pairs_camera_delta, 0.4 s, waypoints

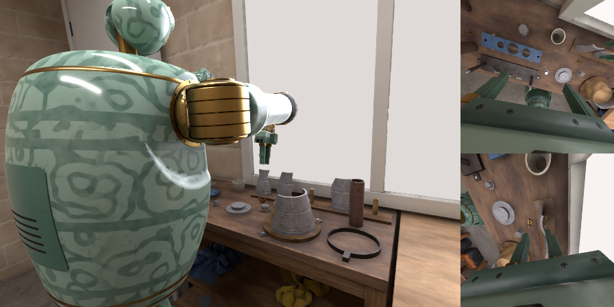R 140 32 949, -6 100 0, 56 4 83, 32. L -90 -87 961, 7 98 19, 83 5 -55, 110. Base. Camera 371, -7 -98 -19

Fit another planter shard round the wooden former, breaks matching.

R: position x=+0 y=+7 z=+9 rotation rx=+0.5 ry=+2.4 rz=+0.1 | L: position x=+0 y=+0 z=+0 | base forward=+0 left=+0 turn_left=+0.0
